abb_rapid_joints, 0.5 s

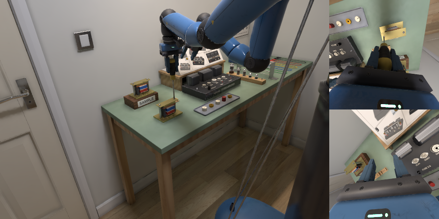R joints 35 1 122 0 -89 -149, 448 -475 236, 45 -32 -83, -84 -45 -28, 50. L joints -50 48 53 0 -102 -8, 476 -252 233, 0 0 -100, 84 54 0, 30. Torso joints 797. Base. Camera 211 691 538, 28 -84 -47, -96 -28 -7
T_ROB_R: MoveAbsJ [35.2,0.6,122.5,-0.1,-89.4,-149.0], vmax, fine, tool0;
T_ROB_R: g_MoveTo 50.3;
T_ROB_L: MoveAbsJ [-49.7,48.5,53.1,0.1,-101.7,-7.8], vmax, fine, tool0;
T_ROB_L: g_MoveTo 30.0;
Set_torso [797.2];
Set_base [0.0,0.0,0.0];

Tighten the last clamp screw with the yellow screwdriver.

T_ROB_R: MoveAbsJ [35.1,0.7,122.4,-0.1,-89.4,-149.0], vmax, fine, tool0;
T_ROB_L: MoveAbsJ [-49.8,48.3,53.0,-0.2,-101.2,-43.3], vmax, fine, tool0;
T_ROB_L: g_MoveTo 0.0;
Set_base [0.1,0.2,0.0];
